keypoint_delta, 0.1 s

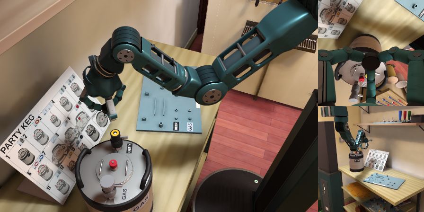R -144 591 529, 0 100 0, 99 0 -11, 29, tips 0 -24 135, 20 11 135, -20 11 135. Base. Camera 1705, 0 73 68, 100 0 0

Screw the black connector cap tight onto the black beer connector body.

R517483452514500495485500505t500507496i489494493m511492493 B500500500
